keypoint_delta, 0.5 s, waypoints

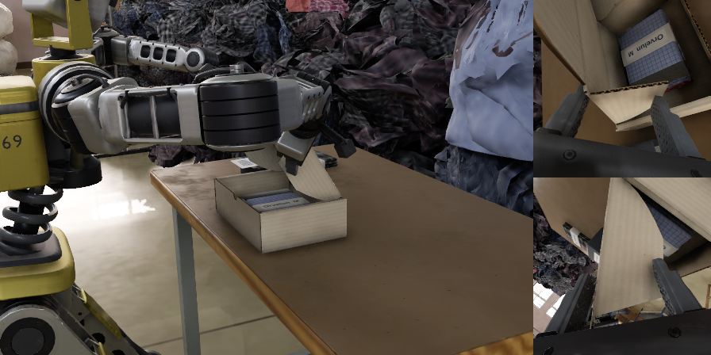R 50 306 1177, -3 63 77, -48 67 -57, 62. L -41 308 1396, 53 64 -55, -74 67 7, 62. Base. Camera 483, -1 29 96, 100 4 0

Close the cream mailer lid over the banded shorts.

R528544508445547475417484466 L525545515417483464444545479
